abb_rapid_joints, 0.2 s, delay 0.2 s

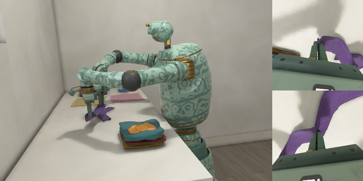R joints 114 19 -106 91 -107 88 -91, 533 -52 905, 5 5 -100, -70 -71 -7, 3. L joints 99 28 -86 79 -128 110 25, 594 154 906, 1 -4 -100, 17 -98 4, 4. Torso joints 239. Base. Camera 506 1371 1282, -13 -97 -22, -99 15 -6
T_ROB_R: MoveAbsJ [113.6,19.0,-105.8,91.3,-107.5,88.4,-90.8], vmax, fine, tool0;
T_ROB_R: g_MoveTo 2.7;
T_ROB_L: MoveAbsJ [99.3,28.4,-85.5,78.6,-127.5,109.8,24.7], vmax, fine, tool0;
T_ROB_L: g_MoveTo 4.4;
Set_torso [239.0];
Set_base [0.0,0.0,0.0];

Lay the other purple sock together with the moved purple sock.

T_ROB_R: MoveAbsJ [115.7,30.5,-108.4,98.6,-107.5,88.0,-98.0], vmax, fine, tool0;
T_ROB_R: g_MoveTo 0.0;
T_ROB_L: MoveAbsJ [98.6,20.4,-84.6,78.6,-129.2,110.0,35.3], vmax, fine, tool0;
T_ROB_L: g_MoveTo 6.4;
Set_base [0.0,-0.1,0.0];
